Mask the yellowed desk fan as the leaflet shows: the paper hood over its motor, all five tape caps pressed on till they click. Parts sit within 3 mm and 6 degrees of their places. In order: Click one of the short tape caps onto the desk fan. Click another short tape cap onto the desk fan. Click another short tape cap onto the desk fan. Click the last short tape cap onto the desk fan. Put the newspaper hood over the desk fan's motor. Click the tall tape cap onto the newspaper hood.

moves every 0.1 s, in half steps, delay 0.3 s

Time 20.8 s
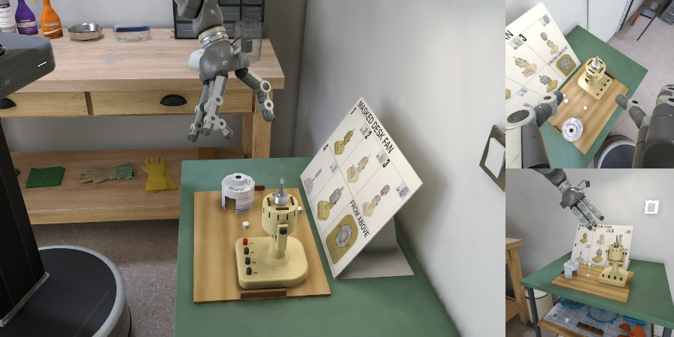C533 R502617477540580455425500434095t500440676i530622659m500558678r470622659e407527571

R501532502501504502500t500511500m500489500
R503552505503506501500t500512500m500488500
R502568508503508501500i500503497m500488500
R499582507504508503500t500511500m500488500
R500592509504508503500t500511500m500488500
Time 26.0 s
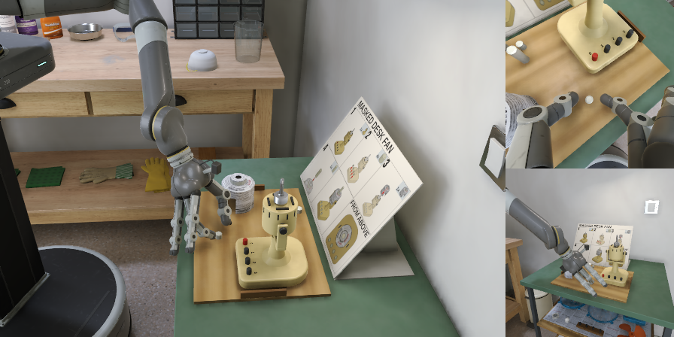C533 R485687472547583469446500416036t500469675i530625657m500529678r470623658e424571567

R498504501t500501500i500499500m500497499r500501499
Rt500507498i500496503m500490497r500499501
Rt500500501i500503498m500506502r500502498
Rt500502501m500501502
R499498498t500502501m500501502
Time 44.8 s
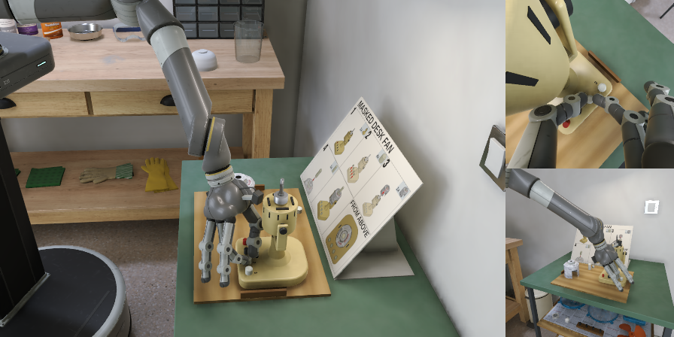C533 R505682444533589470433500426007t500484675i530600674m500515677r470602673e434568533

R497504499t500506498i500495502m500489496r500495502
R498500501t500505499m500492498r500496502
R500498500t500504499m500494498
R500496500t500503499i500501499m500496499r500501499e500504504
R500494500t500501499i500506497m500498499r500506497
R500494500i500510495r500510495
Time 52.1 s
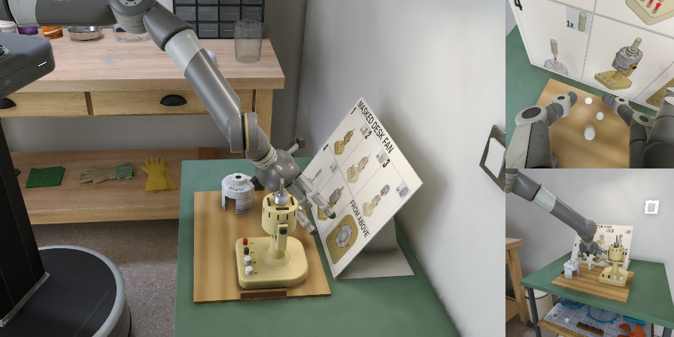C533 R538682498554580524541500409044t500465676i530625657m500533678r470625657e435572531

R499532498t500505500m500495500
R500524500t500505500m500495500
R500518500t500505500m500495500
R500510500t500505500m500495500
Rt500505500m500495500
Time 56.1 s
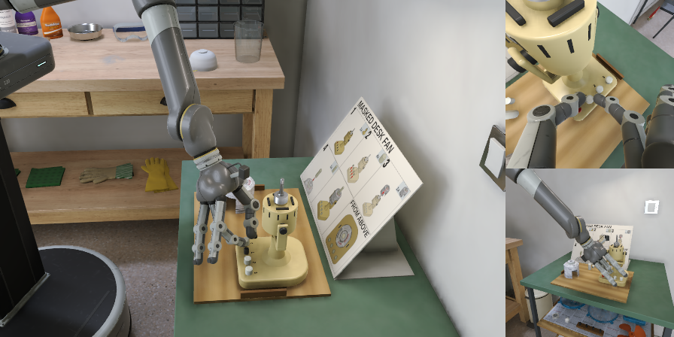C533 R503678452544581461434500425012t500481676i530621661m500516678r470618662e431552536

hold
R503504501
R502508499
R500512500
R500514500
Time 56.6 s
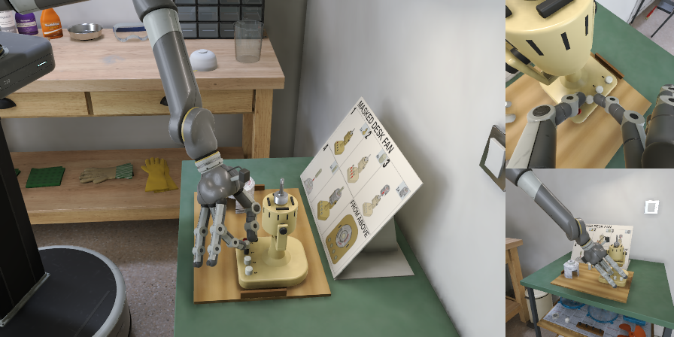C533 R503678452544580460433500426012t500481676i530621661m500516678r470618662e432554537

R500514500
R500512500
hold
hold
hold
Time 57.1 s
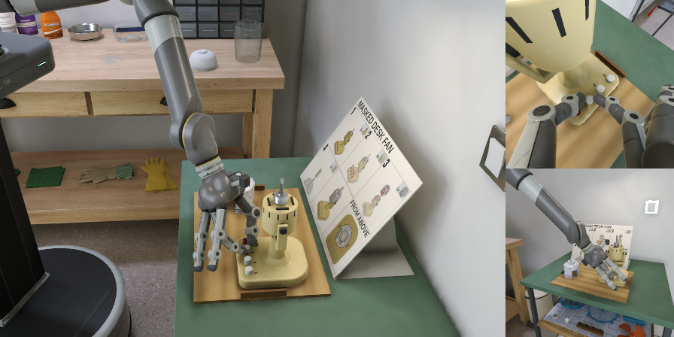C533 R503682451544580460433500426012t500481676i530621661m500516678r470618662e432558538

Rt500504499m500494498
R500502500t500511496i500499501m500484494r500498502
R500506500t500518492i500496503m500473487r500494505
R500510500t500522489i500493505m500467482r500492506
R500514500t500522490i500492506
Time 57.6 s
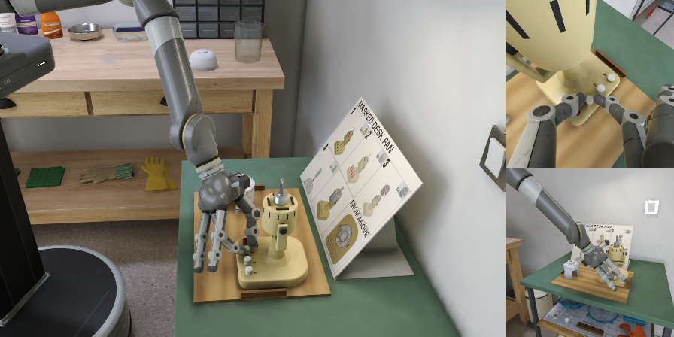C533 R503682452544580460433500426010t500482676i530621661m500515678r470618663e432558538

R498516501501500502500i500492506m500468483r500495503
R498516501t500520491i500492505r500494504
Ri500492505r500493504
hold
Ri500494503r500496502
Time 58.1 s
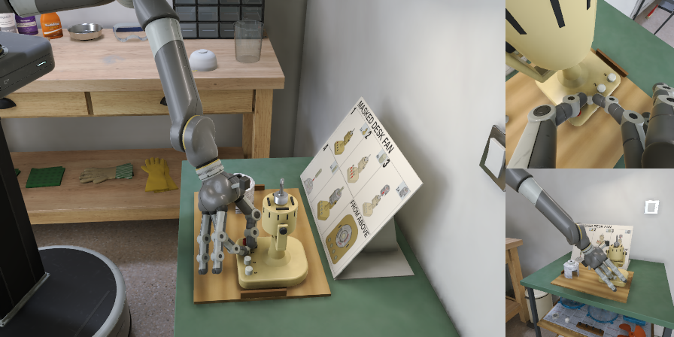C533 R503683452545580460433500426008t500483675i530610669m500515677r470609669e433559538

Rt500518492i500494503m500470485r500495502
R497510499t500513495i500494503m500478491r500495502
R497504499t500509497i500494503m500484494r500495502
R497502499t500507498i500495502m500487495r500495502
R497498499t500505498m500490496
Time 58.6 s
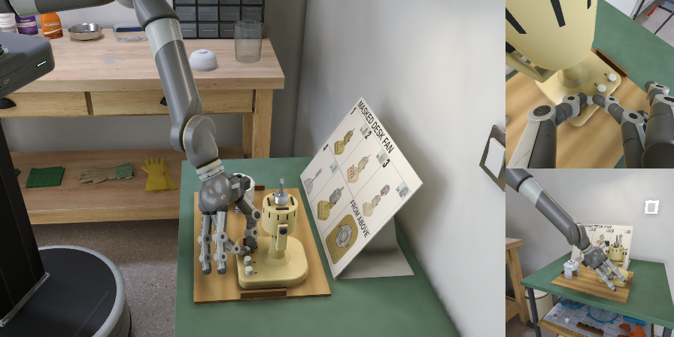C533 R503683452545580460433500426008t500483675i530600674m500515677r470599674e433559538

R500496500t500504499i500498501m500492497
R500494500t500504499i500501499m500494498r500501500
R500492500t500503499i500505498m500495498r500505498
R500490500i500508496r500508496
Rt500501500i500509495m500496499r500509495
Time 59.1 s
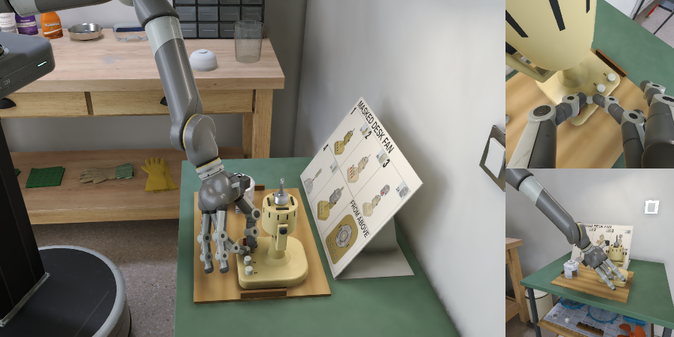C533 R503682452544580460433500426010t500482676i530595676m500515678r470595676e432557537

Ri500509495m500499500r500509495
Ri500508495r500508495
Ri500507496r500507496
Ri500505497r500505497
Ri500504497r500504497
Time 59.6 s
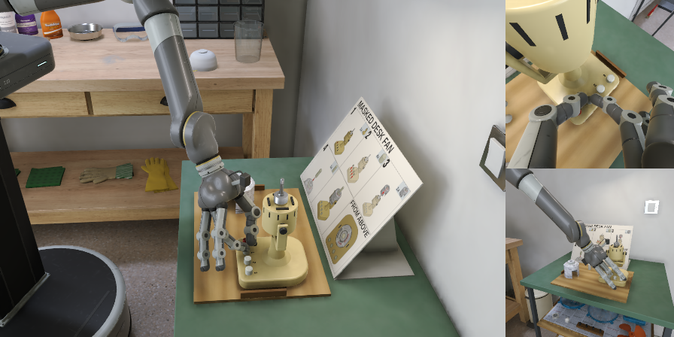C533 R503681452544580460433500426003t500484675i530607670m500511676r470607670e432556537

Ri500503498r500503498
hold
Ri500502499r500502499
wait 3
Ri500500499r500501499
R500498500
R500486500t500496500i500503498m500505501r500503498
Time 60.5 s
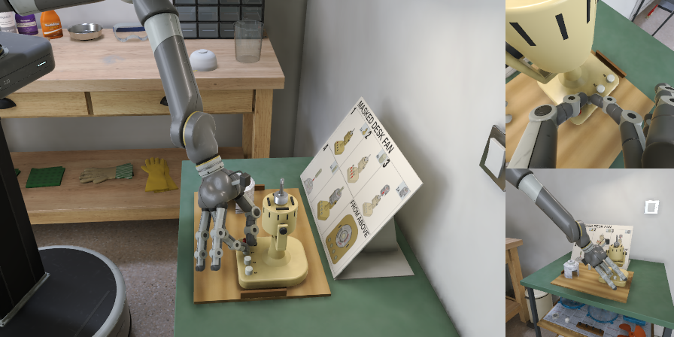C533 R503681452544580460433500426003t500484675i530615665m500511676r470614665e432556537

R501472502t500488501i500507495m500514502r500506495
R504460521500498500500t500483501i500508494m500520502r500509493
R510454545t500484501i500507494m500517501
R521462570500498500500t500490500
R526474585500498500500
R532488592500498500500
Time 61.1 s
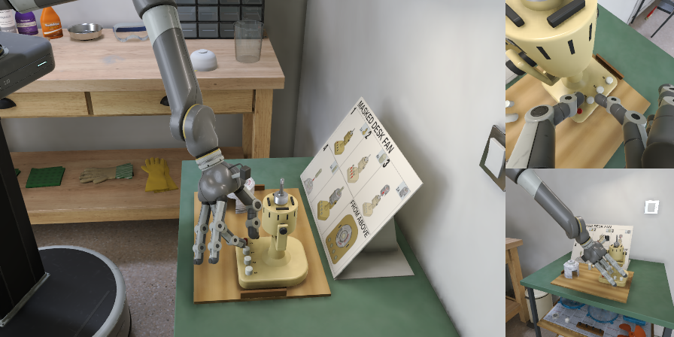C533 R504674455545580460434500425029t500473676i530621660m500526679r470622659e430547538

R536496592500498500500
R543504588
R550510582501498502500e506496463
R561520570500496500500e514522466
R568532557e521544462
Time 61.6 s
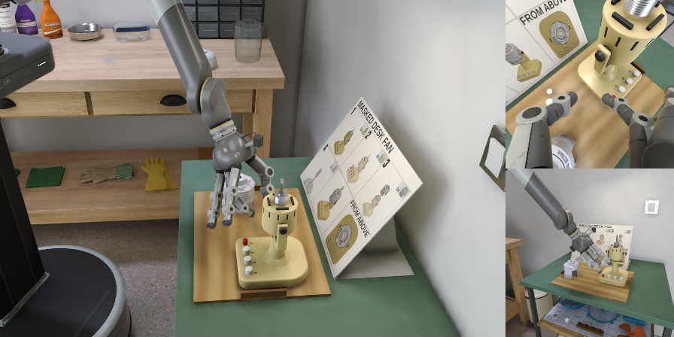C533 R512669479545580461435500424043t500466676i530624657m500532678r470625657e427538538

R566540527502498499500e524560460
R556544500
R537540490502498499500
R519530493
R506516495
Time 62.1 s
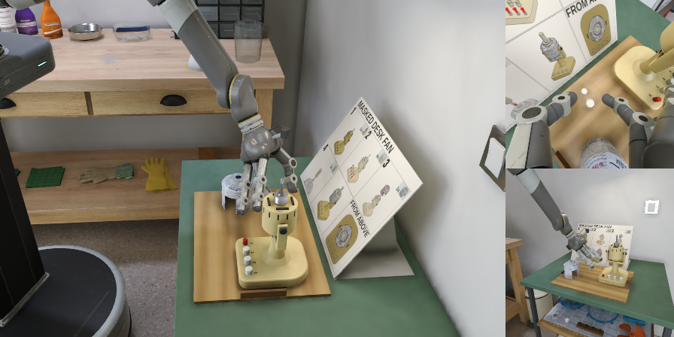C533 R529677492545580462436499423043t500466676i530624657m500532678r470625657e432551527

hold
hold
hold
R500516500500498500500t500504500m500496500
R500530500t500505500m500494500
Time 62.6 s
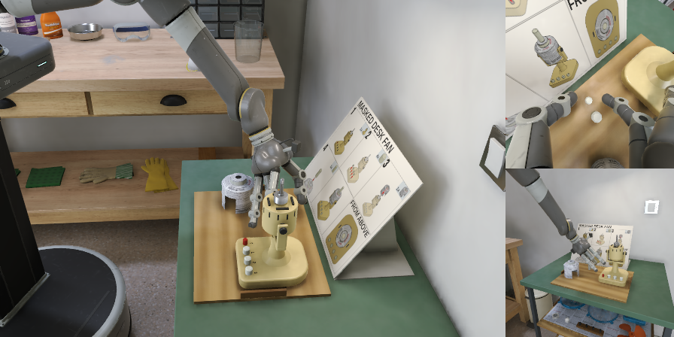C533 R533682491546581462437500423043t500466676i530624657m500532678r470625657e433555525

R500532500t500505500
R500524500t500505500m500494500
R499516498t500505500m500494500
R502510499t500505500m500494500
R500506500t500505500m500494500
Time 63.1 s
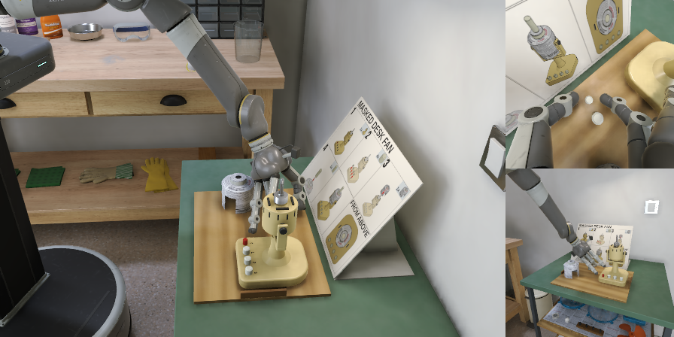C533 R533688491546581463437500422034t500470676i530624657m500527678r470625657e434561525

Rt500505500m500494500
Rt500505500m500494500
Rt500505500m500494500
Rt500505500m500494500
Rt500502500m500497499
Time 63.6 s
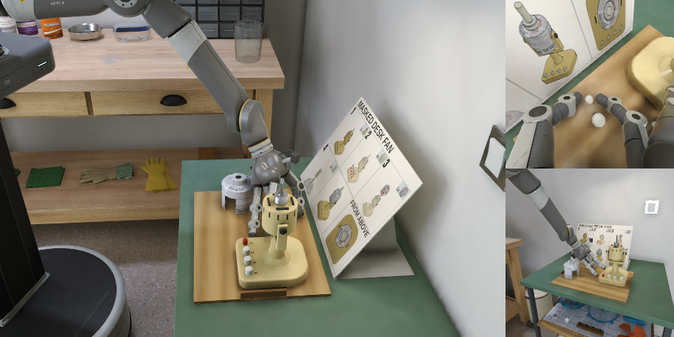C533 R533690491546580463437500422018t500477676i530624657m500519679r470625657e434562525

Rt500501499i500498502m500497498r500499501
Ri500496503r500498502
Ri500495504r500497502
Ri500496503r500497502
R500498500
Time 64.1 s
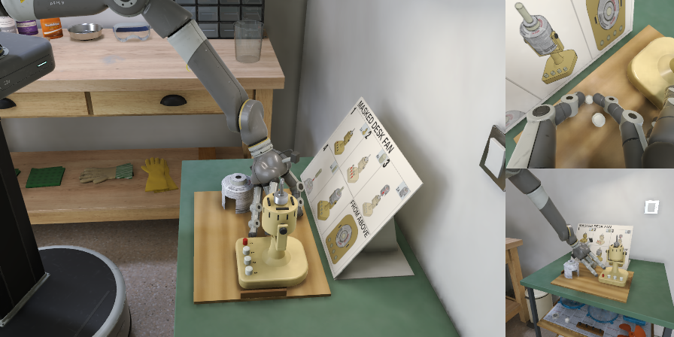C533 R533690491546580463437500422012t500479676i530624658m500515678r470624657e434562525

R501486502i500498502r500497502
R503470505
R515454519
R526440534
R528424537500502500500
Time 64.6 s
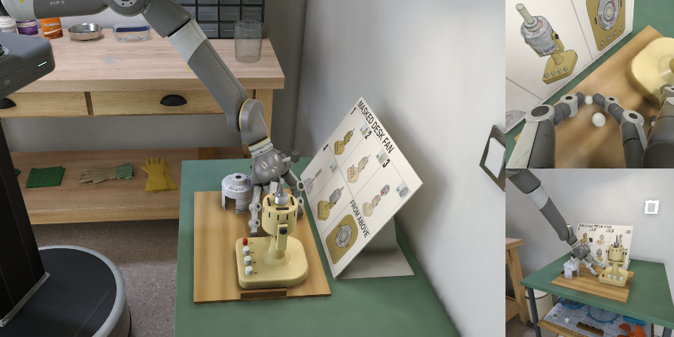C533 R533688491546580463437500422012t500479676i530619662m500515678r470620661e434559525

R522408529e488448499
R506398515
R490398498
R475404474501502502500
R460416458
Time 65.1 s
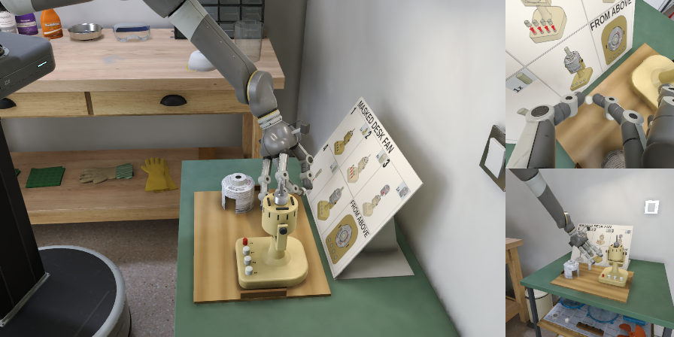C533 R539668499546580462437500423013t500479676i530618663m500515678r470618662e431546524

R447434442500502500500
R437450431500502500500
R432472425e465444480
R432492421e473460487
R433516422501502502500
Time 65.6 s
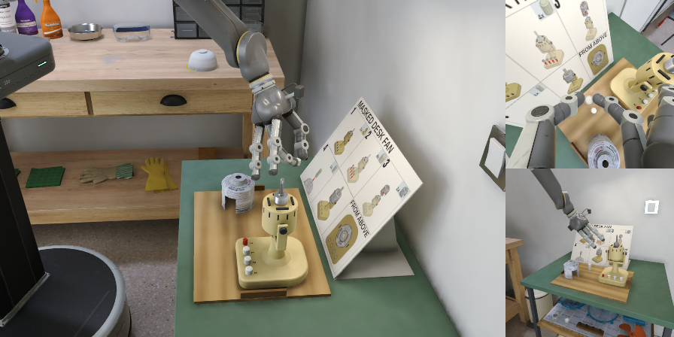C533 R529645489546580462436500423012t500479676i530618663m500515678r470618662e421524518

R434534426
R445552438498504501500
R457562452
R465572464
R472582467500502500500e543596592
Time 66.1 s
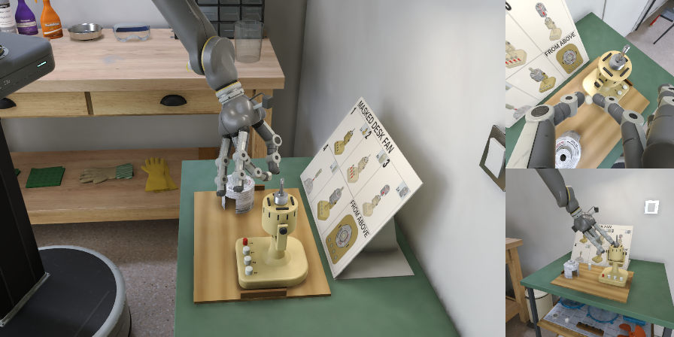C533 R511647468545580462435501424012t500479676i530618663m500515678r470618662e418520519

R483582475e539604570
R489580483e531598551
R495568494e522582538
R497548499e514562527
R497528499
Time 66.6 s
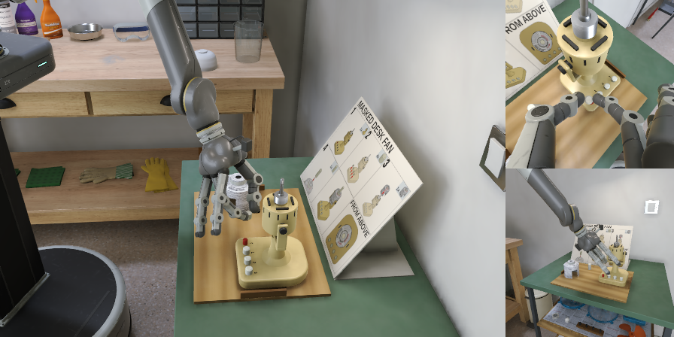C533 R503669459545581461434501425012t500479676i530618663m500515678r470618662e428543538

R497512499
hold
hold
R500500500
R500502500
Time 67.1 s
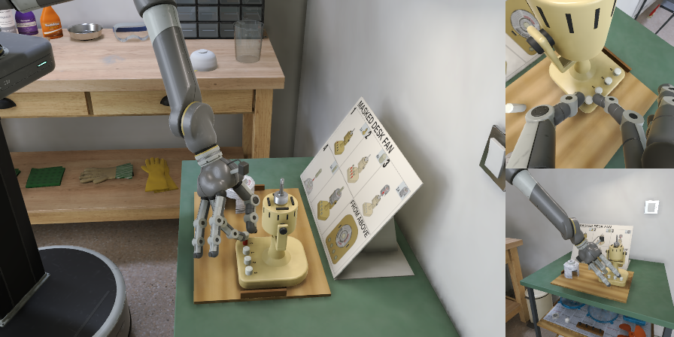C533 R502678459545580461434500425012t500479676i530618663m500515678r470618662e430552542

R500506500500502500500
R500510500
R500512500
R500514500
R500514500
R500510500
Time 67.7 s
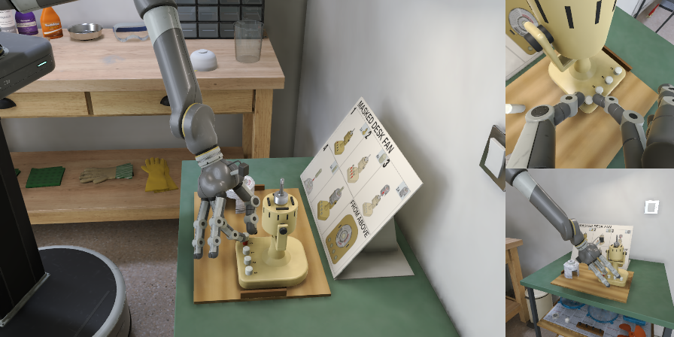C533 R502680459544580460433500426012t500479676i530618663m500515678r470618662e431554542

R500504500
hold
hold
Rt500504499m500496499
Rt500510496i500498502m500486494r500497503
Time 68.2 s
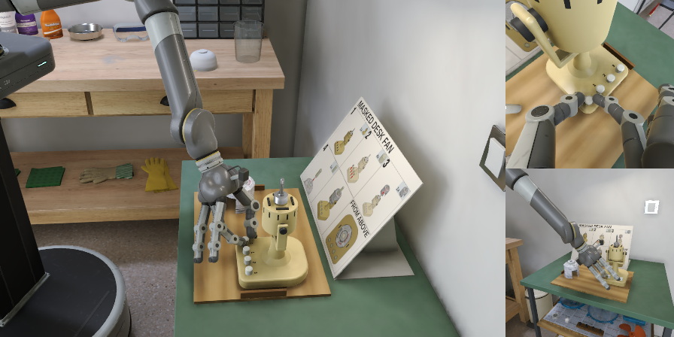C533 R502682459544580460433500426012t500479676i530618663m500515678r470618662e431556543

R500506500t500518493i500494504m500474488r500495504
R500510500t500522490i500492506m500468483r500492506
R500512500i500493505r500492505
R498516501i500492505r500492505
Ri500492505r500492505
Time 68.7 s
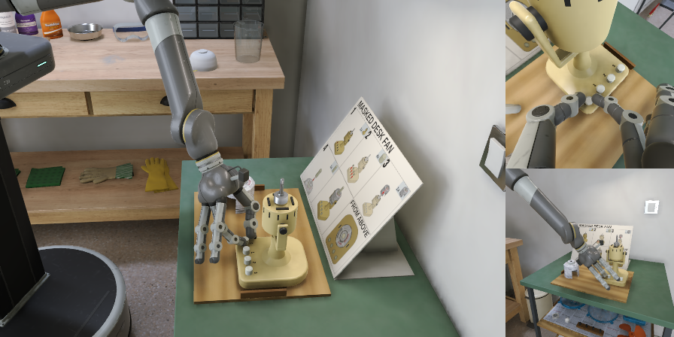C533 R502683459545580460433500426008t500481675i530613666m500513677r470614665e431557543

Ri500493504r500492505
Ri500493504r500492505
Rr500492504
Rt500518492i500495502m500472486r500493503
R498506501t500512495m500480491r500495502
